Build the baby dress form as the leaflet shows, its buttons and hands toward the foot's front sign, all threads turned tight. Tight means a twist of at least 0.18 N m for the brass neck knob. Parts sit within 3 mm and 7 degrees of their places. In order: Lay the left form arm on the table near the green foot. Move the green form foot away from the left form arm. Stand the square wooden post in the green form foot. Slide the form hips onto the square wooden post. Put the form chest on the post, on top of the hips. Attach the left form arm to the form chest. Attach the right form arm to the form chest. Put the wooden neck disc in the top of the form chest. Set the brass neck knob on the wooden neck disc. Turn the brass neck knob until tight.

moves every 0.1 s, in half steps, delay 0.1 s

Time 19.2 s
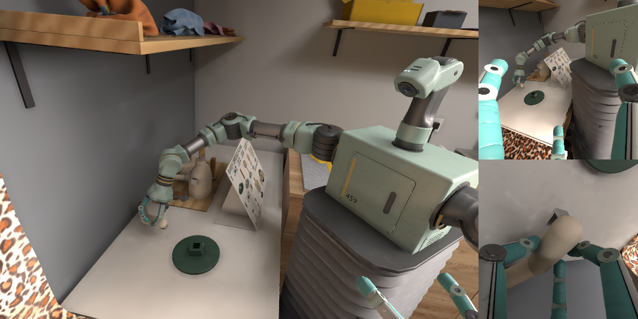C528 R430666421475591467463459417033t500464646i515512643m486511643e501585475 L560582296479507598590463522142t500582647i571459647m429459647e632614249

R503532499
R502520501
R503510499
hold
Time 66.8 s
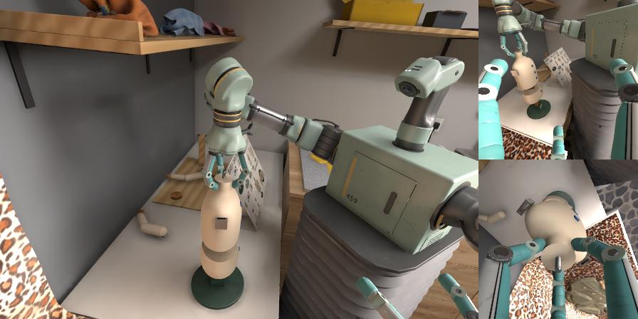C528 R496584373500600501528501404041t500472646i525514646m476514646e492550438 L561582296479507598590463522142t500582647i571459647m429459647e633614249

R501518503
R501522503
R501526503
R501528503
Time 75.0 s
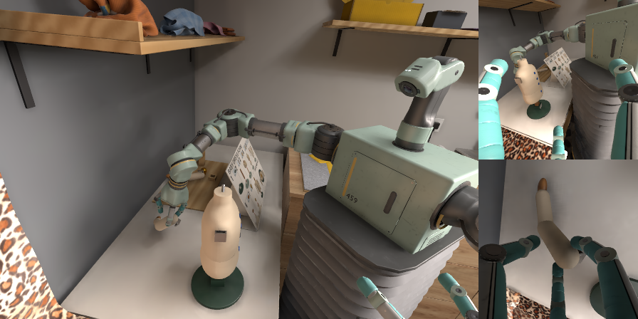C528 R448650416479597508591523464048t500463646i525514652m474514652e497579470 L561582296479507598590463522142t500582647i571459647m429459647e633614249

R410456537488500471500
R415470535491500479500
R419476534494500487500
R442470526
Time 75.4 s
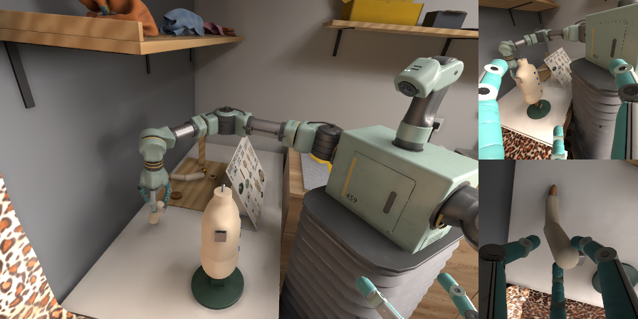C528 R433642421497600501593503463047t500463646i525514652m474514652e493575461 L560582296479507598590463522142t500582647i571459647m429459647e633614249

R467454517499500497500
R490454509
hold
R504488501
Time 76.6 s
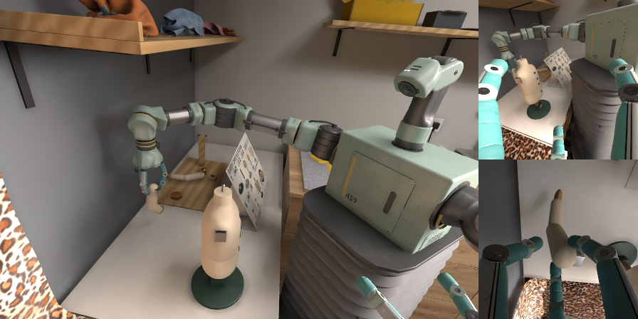C528 R434625422501600499581499442041t500468646i524510650m475509650e494567460 L560582296479507598590463522142t500582647i571459647m429459647e633614249

R626426460496578494500t500504500
R629430457496578494500t500504500i490498497m510499497
R631434458495578496500t500504500i490499497m510500497
R633438459493576497500t500504500
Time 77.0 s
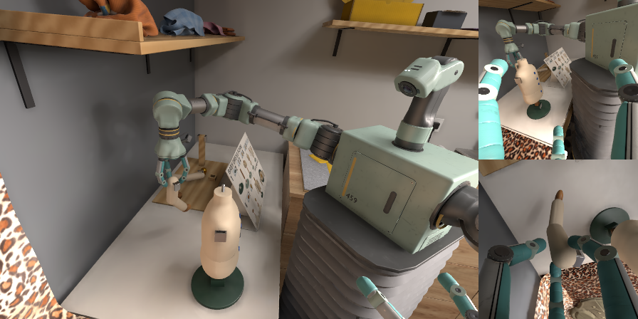C528 R455612415501600496547496412037t500473646i524510650m475509650e499563471 L561582296479507598590463522142t500582647i571459647m429459647e633614249

R633442459493576497500t500504500m509500497
R630446460493574497500t500504500
R616458463494566498500t500505500e501490498
R599472469496554499500t500505500m509500497
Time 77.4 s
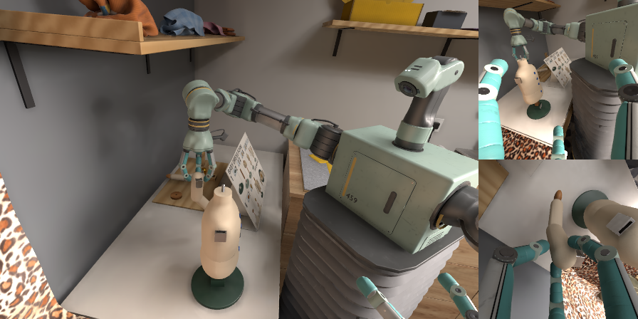C528 R477602407499600492504492400034t500478646i524510650m475510649e502563475 L561582296479507598590463522142t500582647i571459647m429459647e633614249

R562484480497534497500t500505500m508500497
R532492491t500505500
R509496499499506497500t500505500m507500498
Rt500502500m507500498
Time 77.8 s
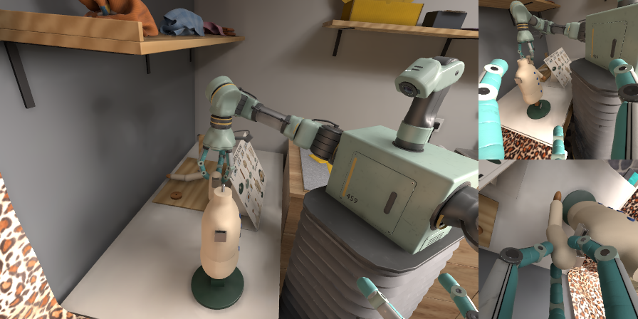C528 R490598403497600491479490403031t500484646i524510650m474511649e502561475 L561582296479507598590463522142t500582647i571459647m429459647e632614249

R502498501t500503498i485494494m514496495
Rt500508495i479490490m521492491
R504498500t500512493i474488486m525489488
R511500500498500499500t500511494i474489487
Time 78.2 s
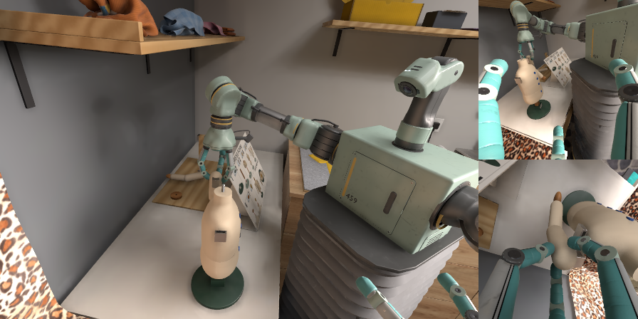C528 R490598403498600491478490403029t500486646i523509649m475511648e501561475 L560582296479507598590463522142t500582647i571459647m429459647e632614249

R518502499496500499500t500510495i474490488m524490490
R524506499
R527506498495500496500
R524508499
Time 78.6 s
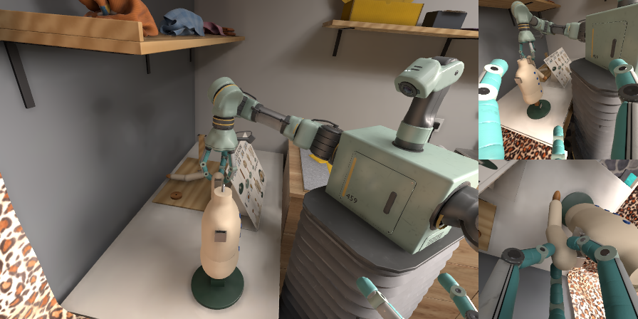C528 R492599403498599489478489403028t500486645i523509649m475510648e502562475 L561582296479507598590463522142t500582647i571459647m429459647e633614249

R520510499
R513512499498500499500
R508516501
R504522501
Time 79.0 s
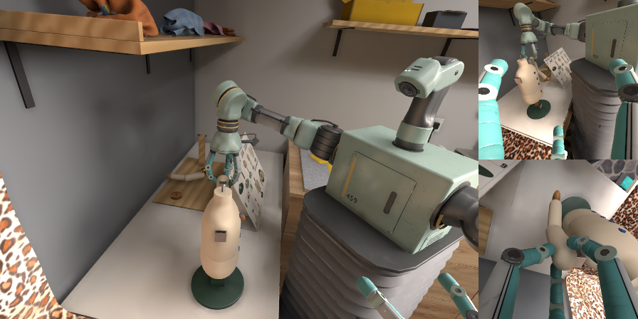C528 R496601402500599488478488403028t500486645i523509649m475510648e502564476 L561582296479507598590463522142t500582647i571459647m429459647e633614249

R502530501i474491488m524491489
R502532501
R502528501
R501516503
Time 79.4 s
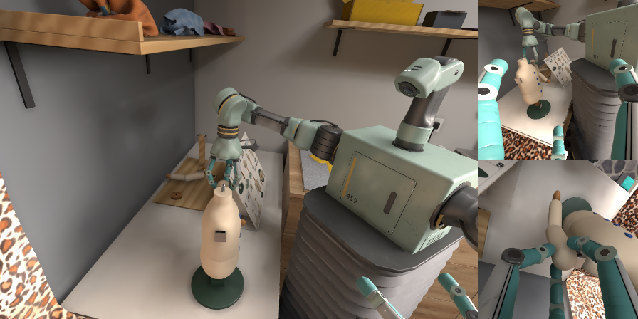C528 R496606402500599487478488403028t500486645i523509649m475510648e502567477 L561582296479507598590463522142t500582647i571459647m429459647e633614249

hold
hold
hold
Rt500507497i480493492m519493493
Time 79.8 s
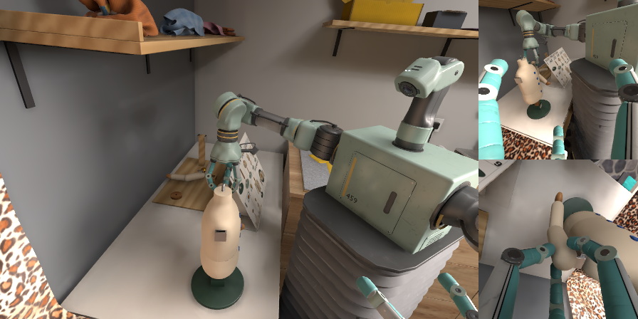C528 R496608402500599487478487403028t500486645i523509649m475510648e502568477 L561582296479507598590463522142t500582647i571459647m429459647e633614249

R502494501t500503499i493498498m507498498
R503480503t500499500i501500500m499500500
R502464505t500498500i502501500m498501500
R501454513501500498500t500497500i502501500m498502500
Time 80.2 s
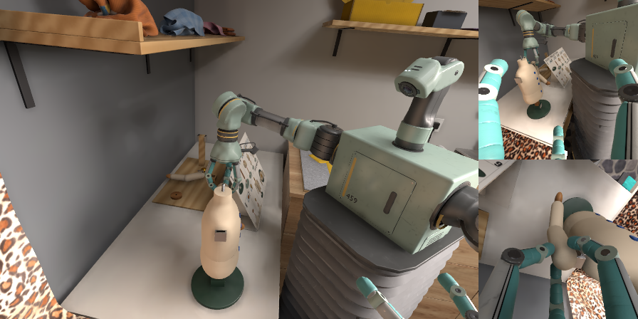C528 R496608402500599487478488403030t500485646i524510649m474511648e502568477 L560582296479507598590463522142t500582647i571459647m429459647e632614249

R496456526500500494500t500496499i503502499m497502499
R486474557502502486500t500485500i506506498m493506499
R471496588503502477500t500478501i511510498m488510499
R459516613506508474500t500479501i511509498m490509499
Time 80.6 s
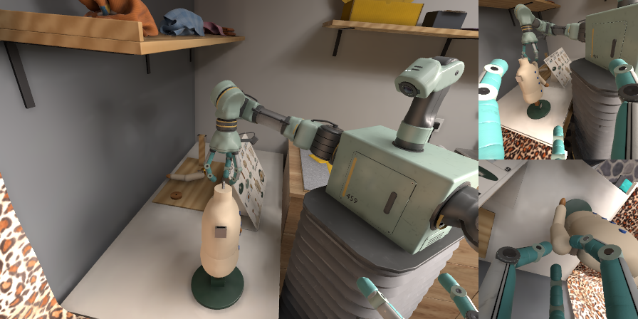C528 R495601406503599488478489403040t500479645i527512648m470513648e504565479 L561582296479507598590463522142t500582647i571459647m429459647e633614249

R452528625509512473500i507506499m496505499
R449536626512518477500
R448542624513520479500t500498500
R449548622515522484500m501500500
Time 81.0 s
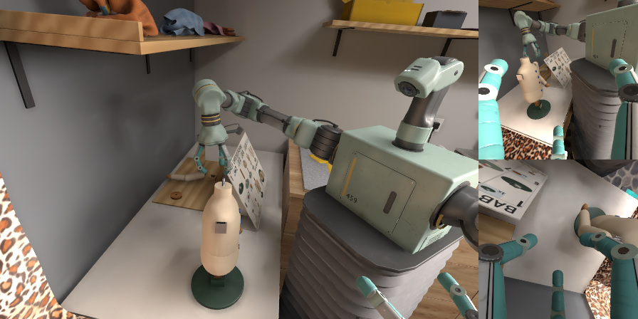C528 R487605427518598491470497405069t500458646i537521647m462521647e512568490 L560582296479507598590463522142t500582647i571459647m429459647e633614249

R451552621516524487500
R457556623516526492500
R460560622516526493500
R464564621516526498500
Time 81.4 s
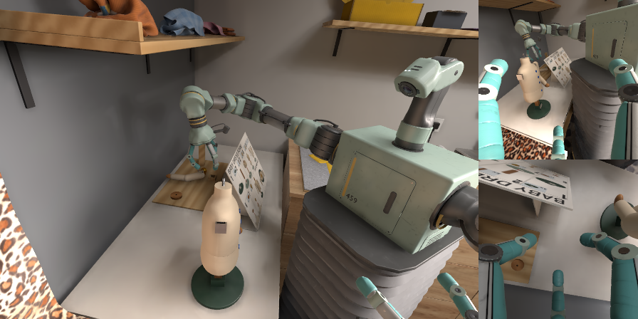C528 R479614448526596496457508410069t500458646i537521647m463521647e516570495 L560582296479507598590463522142t500582647i571459647m429459647e633614249

R467566620517528500500
R474568619517528505500
R476568618515528506500
R478570618514528508500
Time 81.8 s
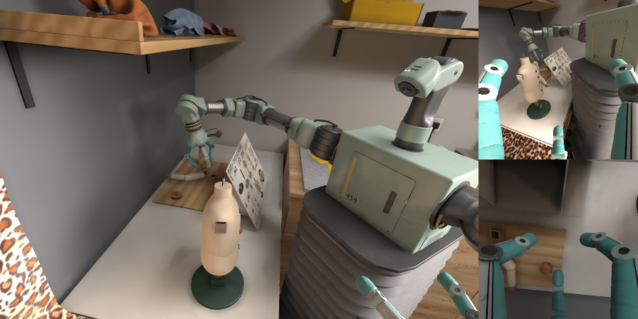C528 R473626469527596500443516419069t500458646i537521647m463521647e521574498 L560582296479507598590463522142t500582647i571459647m429459647e632614249

R480570619513528512500
R483572618511528515500
R484572619508528516500
R484572619506528517500
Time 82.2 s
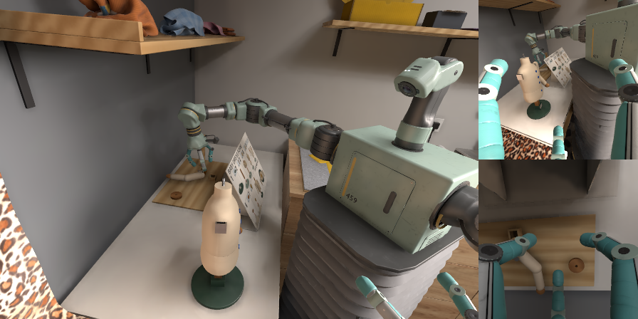C528 R469639490522597503430518431069t500458646i537521647m463521647e525576502 L560582296479507598590463522142t500582647i571459647m429459647e632614249

R484570619503526520500
R483568618502524522500
R484564614499520523500
R485556602497516523500
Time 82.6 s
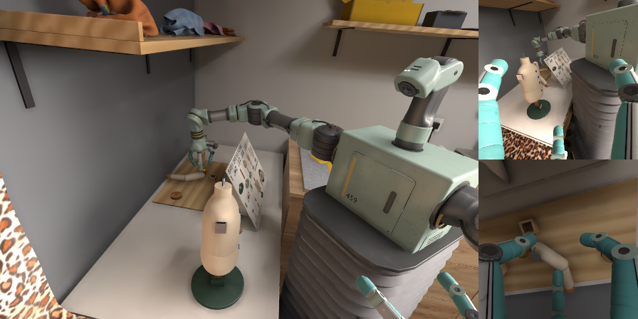C528 R465652510512599502418511444069t500458646i537521647m463521647e527578503 L560582296479507598590463522142t500582647i571459647m429459647e632614249

R490544584496512520500
R494526553498508514500
hold
hold
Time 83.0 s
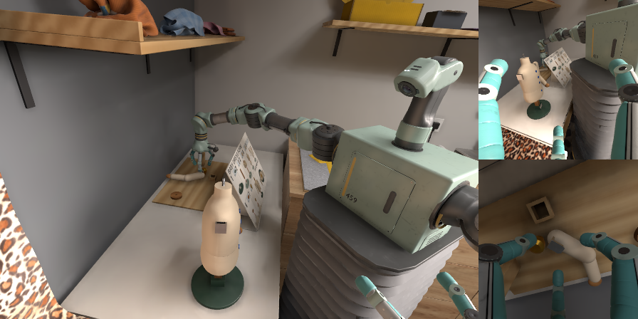C528 R463661526501600500413501451069t500458646i537521647m463521647e525581502 L560582296479507598590463522142t500582647i571459647m429459647e632614249

hold
hold
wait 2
R503496497
hold
